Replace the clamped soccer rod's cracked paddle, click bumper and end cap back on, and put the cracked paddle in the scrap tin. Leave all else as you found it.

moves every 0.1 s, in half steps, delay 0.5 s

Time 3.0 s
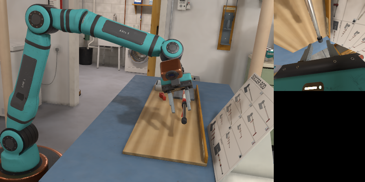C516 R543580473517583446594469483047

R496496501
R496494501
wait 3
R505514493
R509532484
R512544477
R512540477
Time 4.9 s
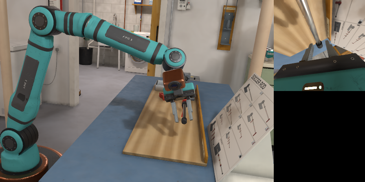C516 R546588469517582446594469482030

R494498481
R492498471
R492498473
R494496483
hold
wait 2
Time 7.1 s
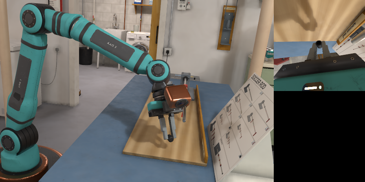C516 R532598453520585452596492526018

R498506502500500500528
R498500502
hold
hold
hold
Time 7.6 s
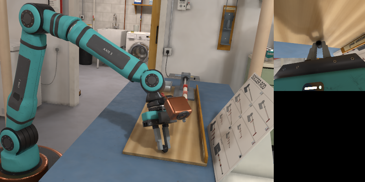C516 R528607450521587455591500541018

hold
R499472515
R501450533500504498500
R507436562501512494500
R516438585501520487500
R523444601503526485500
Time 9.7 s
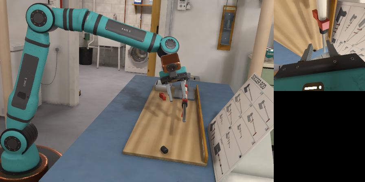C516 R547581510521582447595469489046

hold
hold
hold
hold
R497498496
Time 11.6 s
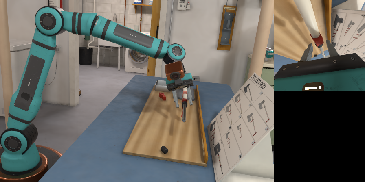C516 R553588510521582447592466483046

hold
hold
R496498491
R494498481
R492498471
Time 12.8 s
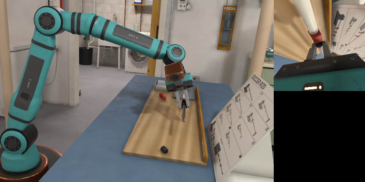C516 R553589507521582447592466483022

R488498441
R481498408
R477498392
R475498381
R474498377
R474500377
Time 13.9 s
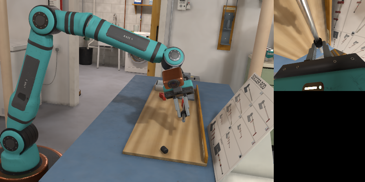C516 R548589482520583448593466483022

R466508472498484509500
R455516489497474515500
R446522495498466519500
R442526498498464521500
R438528499498464521500
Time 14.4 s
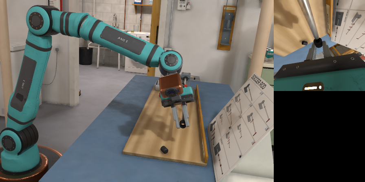C516 R543589457520583448593467484021

R438528499496464521500
R439528501496462521500
R441526500498462521500
R443528500498464521500
R446528497498466521500
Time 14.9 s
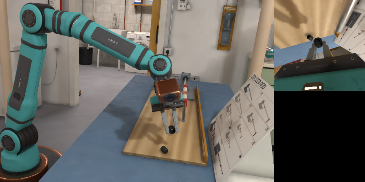C516 R533594454521584451598478504021

R457534501499474515500
R471538500500484510500
R484534501
R492528502
R496516501
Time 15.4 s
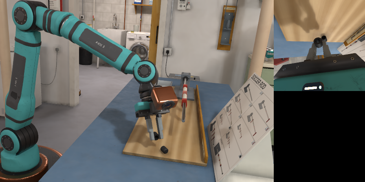C516 R520601454521587455595494532021

R498506500498500500525
hold
hold
hold
hold
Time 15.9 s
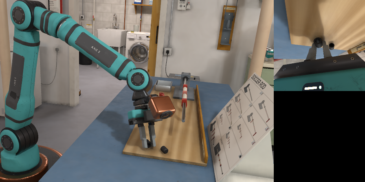C516 R515608454520588457591500541021

hold
hold
hold
R499498504
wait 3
R497468513
R496442529
R503422554500506498500
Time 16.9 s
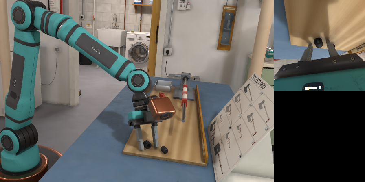C516 R515609453519588456591500541046

R516422576498514498500
R532434595496522499500
R543442607496526501500
R549446614496526499500
R551448616496526499500
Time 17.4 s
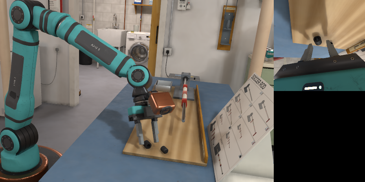C516 R515603457519588456591500541046

R551450616496526499500
R551450614496528501500
R552452614496528501500
R558458612496528501500
R566468611496528501500
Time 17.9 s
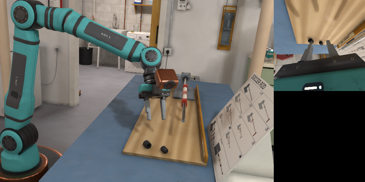C516 R523590478512586451597500525046

R576478607496528501500
R585492601496528499500
R586502590496528499500
R576508572496524501500
R560510551498518500500
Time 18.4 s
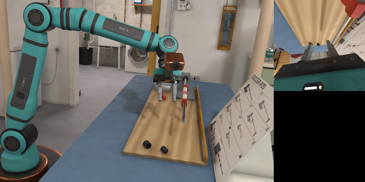C516 R533580500503584446600501507046

R534506528498510500500
R515502511
hold
hold
hold
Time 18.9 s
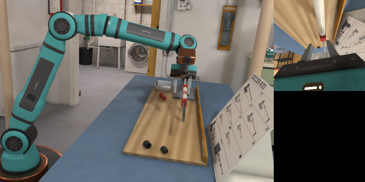C516 R552579523491582444599500484046

hold
hold
R497498496
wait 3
R494518483
R491540467
R489556457
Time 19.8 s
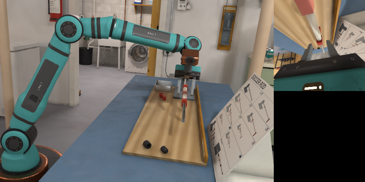C516 R555580525489582443598500481046

R490554461
R492534473
R495516485
hold
R498498500502500500460
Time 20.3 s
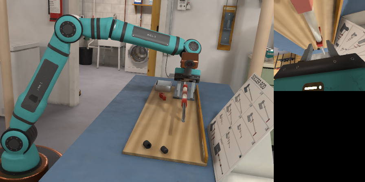C516 R555584522489582443598500481046

R498498500502500500460
R498496500500500500460
R498496498500500500477
hold
hold
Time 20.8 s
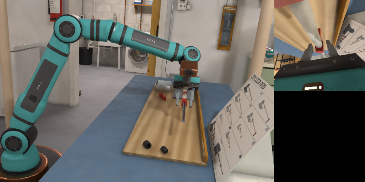C516 R554591517489582444598500481046

hold
hold
R498496500
hold
hold
R492496473
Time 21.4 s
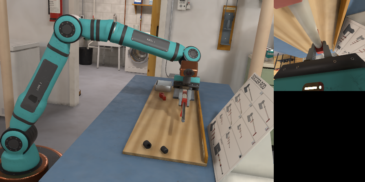C516 R554591518489582444598501481023

R486496444
R479496410
R475496393
R476496385
R475496381
R473496379
R473496379
R473496379
R473496381
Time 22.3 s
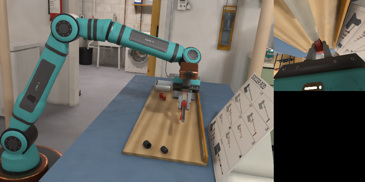C516 R552591508489582444598501481023

R475496389
R476496403
R473496428498496498500
R466496456498492498500
R446498487500480498500
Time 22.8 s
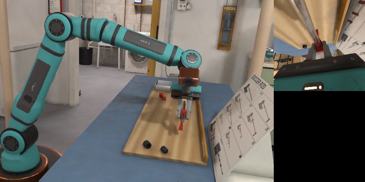C516 R546591479489582445598501481023

R424498510500468500500
R405500524500458500500
R396498532500454500500
R393500535500452500500
R393502535500452500500
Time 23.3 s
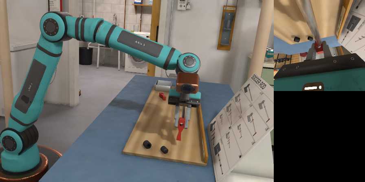C516 R541591460490582444599500483023

R399502534502454500500
R408504530502458500500
R433514522502470500500
R456526515500482500500
R479532508500492500500
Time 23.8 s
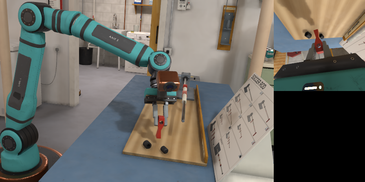C516 R522591464507582443599500512023

R491528504
R496516501
R498506500500500500524
hold
hold
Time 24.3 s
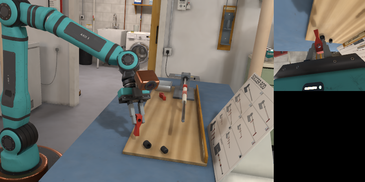C516 R505594469522582448592500539023

R498498500
hold
hold
hold
hold
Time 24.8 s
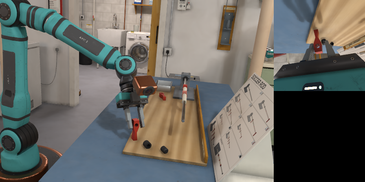C516 R504598470523582448591500541047

R498498502
hold
hold
hold
hold
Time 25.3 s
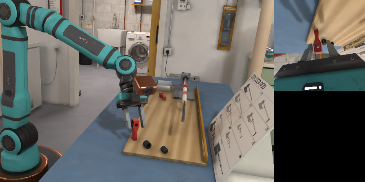C516 R504598470523582448591500541047

hold
hold
hold
R494470511
R491442524
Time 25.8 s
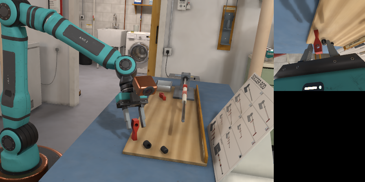C516 R504598470523582448591500541047

R494420540502502498500
R505420552501504496500
R528436568503512493500
R552454581504518491500
R570468592504522489500
R578474598505524487500
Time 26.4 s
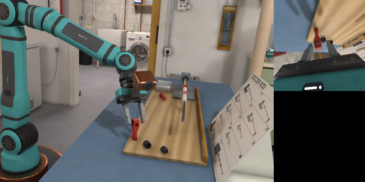C516 R503592472523582448591500541047

R579476604505526487500
R581480604505526487500
R583484605505526487500
R583488603505524487500
R583492605507524486500
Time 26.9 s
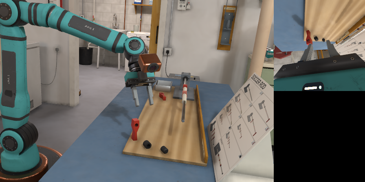C516 R512581488522582447595494530047

R581496606507524486500
R581504606505526487500
R581508604505526487500
R581512602505526487500
R577514596505524487500
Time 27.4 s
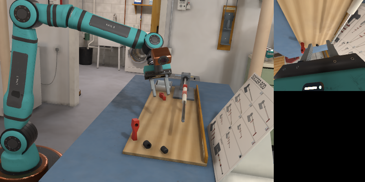C516 R530577511520582446598483511047

R564512581506520489500
R548508562505514493500
R528502535503508495500
R512500516
hold
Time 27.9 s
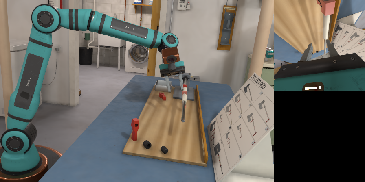C516 R548579534517582445596473490047

hold
hold
hold
hold
R499498496
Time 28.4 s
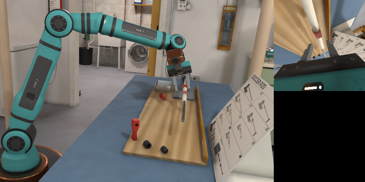C516 R556581544517582446593469482047

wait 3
R499512488
R503528477
R506540470
R506538472
R502524481
hold
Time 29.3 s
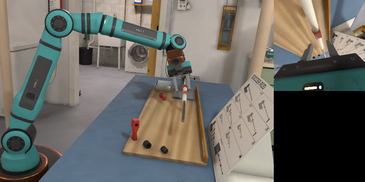C516 R557581544517582446593469482047

hold
R498496498500500500460
R498496498500500500460
R498496498500500500460
R498496498500500500477
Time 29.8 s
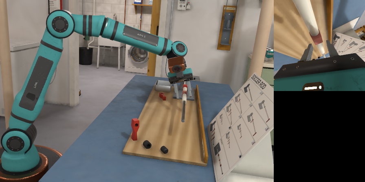C516 R558588539516582446593469482047

hold
hold
R492498471
R487498439
R480498404
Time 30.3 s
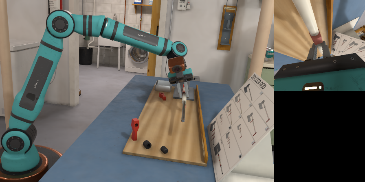C516 R558588539516582446593469482018

R476498385
R474498375
R471496369
R471496371
R471496371
R473498371
R473498371
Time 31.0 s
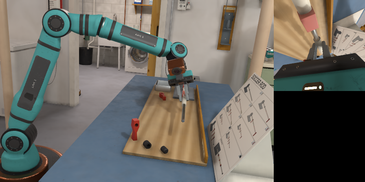C516 R556588526516583446594470482018

R473498371
R471498373
R473496371
R474496375
R476498385
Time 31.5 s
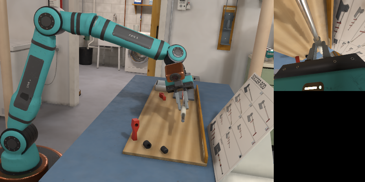C516 R550588498516583446594470482018

R477498403
R479498431498498500500
R482502461498496502500
R478506492497488507500
R475512517498478511500
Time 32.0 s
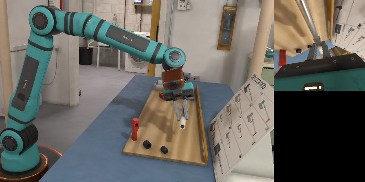C516 R545588470516583446594470482018

R467520538497470515500
R461526549497464517500
R457530556498462519500
R455530558498460521500
R455530558498460521500
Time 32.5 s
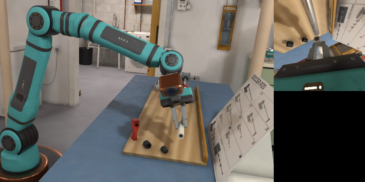C516 R541589456517583446594471484018

R457530558498460521500
R457530556500462520500
R460532551500464518500
R469536539499472515500
R479540527500482510500
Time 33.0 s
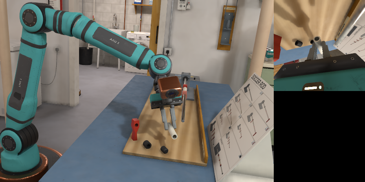C516 R533595465519584449598484510018

R489536515
R495528505
R496516503
R498506500500500500528
hold
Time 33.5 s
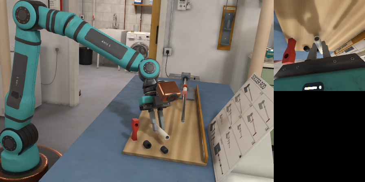C516 R525602476520586453593497536018

hold
R498498500
hold
hold
hold
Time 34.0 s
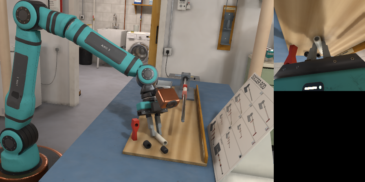C516 R523608478520587455591500541024

hold
R498496502
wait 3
R499472516500502498500
R503448536500504498500
R514432567498512498500
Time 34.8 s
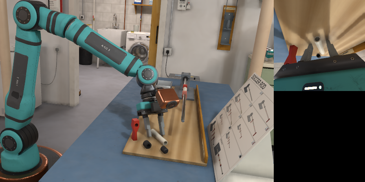C516 R523609478520587454591500541046

R527436588498518500500
R539444606496522501500
R542446614496524501500
R543446618496526501500
R543444618498526498500
R543446618498526500500
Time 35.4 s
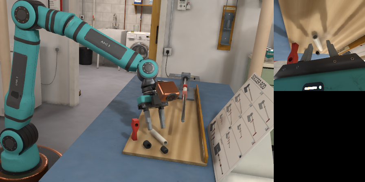C516 R524602484520586454592500538046

R543444618498526500500
R545448619496526501500
R551454618496526501500
R559464616496528501500
R567474615498528500500
